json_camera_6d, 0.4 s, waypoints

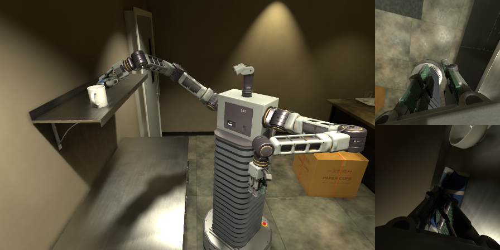R -463 -257 1200, -90 40 20, 44 83 35, 6. L 320 299 999, 2 91 42, -89 21 -41, 29. Camera 944, -3 -91 -41
{"right": {"position": [-0.463, -0.257, 1.200], "rotation": [0.028, -0.398, 0.917, 0.443, 0.827, 0.346], "gripper": 0.006}, "left": {"position": [0.320, 0.299, 0.999], "rotation": [0.458, 0.366, -0.810, -0.889, 0.210, -0.408], "gripper": 0.029}}

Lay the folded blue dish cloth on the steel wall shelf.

{"right": {"position": [-0.427, -0.213, 1.217], "rotation": [0.029, -0.397, 0.917, 0.531, 0.784, 0.323], "gripper": 0.000}, "left": {"position": [0.319, 0.299, 0.999], "rotation": [0.458, 0.366, -0.810, -0.889, 0.210, -0.408], "gripper": 0.029}}
